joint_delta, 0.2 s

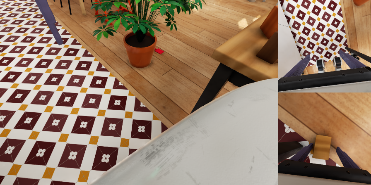R joints -11 19 14 35 -146 22 14, 144 -505 30, 12 -17 -98, -81 -59 0, 104. L joints 126 9 -98 71 -56 100 -118, 453 19 813, 0 0 -100, 0 -100 0, 128. Torso joints 7. Base. Head -34 52. Camera 132 -42 969, 51 -35 -79, -56 -83 0

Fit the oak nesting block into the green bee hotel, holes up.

R500499500502496501504460
